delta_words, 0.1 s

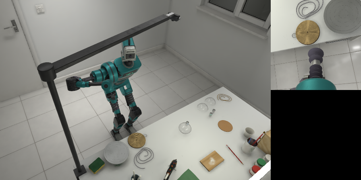R -87 1039 926, 39 77 -49, -83 7 -56, 40. Camera 1334, 2 68 74, 100 -3 0

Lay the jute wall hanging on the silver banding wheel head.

R left 3 down 42 near 27 tipnear 7 ccw 6 tipright 4
